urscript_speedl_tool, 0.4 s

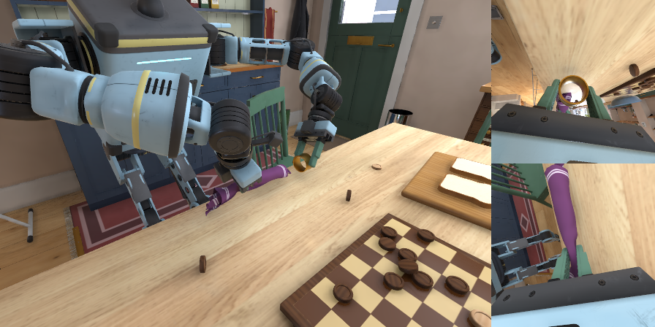R -13 324 494, 7 87 49, 56 38 -74, 14. L 168 338 632, -37 72 -58, 60 -30 -74, 50. Base. Camera 388, 0 48 88, 100 1 0

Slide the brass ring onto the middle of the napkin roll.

speedl(in_tool([0.014, -0.013, -0.037, 0.00, 0.00, 0.00]), a=5) # right
rq_move(254) # right
speedl(in_tool([-0.012, -0.047, 0.003, -0.43, -0.08, -0.49]), a=5) # left
rq_move(162) # left
set_base([0.000, 0.000, 0.000])
